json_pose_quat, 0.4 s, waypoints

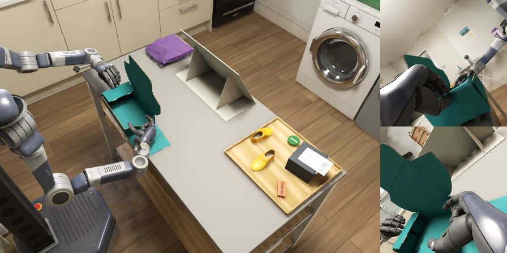R 504 -114 67, 3 100 -5, 100 -3 -3, 46, tips 20 4 124, 17 88 126, 6 43 73, -10 40 66, -21 39 60. L 503 127 97, 3 -81 -59, -2 59 -81, 5, tips 15 -38 123, 21 -58 125, 4 -58 125, -13 -62 121, -27 -57 109. Base. Camera 142 -994 1111, 38 53 -76, 81 -59 0
{"right": {"position": [0.504, -0.114, 0.067], "rotation": [0.488, -0.529, -0.496, -0.486], "gripper": 0.046, "thumb": [0.020, 0.004, 0.124], "index": [0.017, 0.088, 0.126], "middle": [0.006, 0.043, 0.073], "ring": [-0.010, 0.040, 0.066], "little": [-0.021, 0.039, 0.060]}, "left": {"position": [0.503, 0.127, 0.097], "rotation": [0.010, -0.018, 0.891, -0.454], "gripper": 0.005, "thumb": [0.015, -0.038, 0.123], "index": [0.021, -0.058, 0.125], "middle": [0.004, -0.058, 0.125], "ring": [-0.013, -0.062, 0.121], "little": [-0.027, -0.057, 0.109]}, "base": [0.000, 0.000, 0.000]}

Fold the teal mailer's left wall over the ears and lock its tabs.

{"right": {"position": [0.505, -0.112, 0.052], "rotation": [0.499, -0.537, -0.485, -0.477], "gripper": 0.056, "thumb": [0.010, 0.001, 0.124], "index": [0.008, 0.099, 0.122], "middle": [0.006, 0.044, 0.074]}, "left": {"position": [0.504, 0.126, 0.096], "rotation": [0.008, -0.019, 0.891, -0.454], "gripper": 0.000, "thumb": [0.016, -0.042, 0.122], "index": [0.021, -0.055, 0.124], "middle": [0.004, -0.056, 0.124], "ring": [-0.012, -0.063, 0.122], "little": [-0.027, -0.055, 0.109]}}
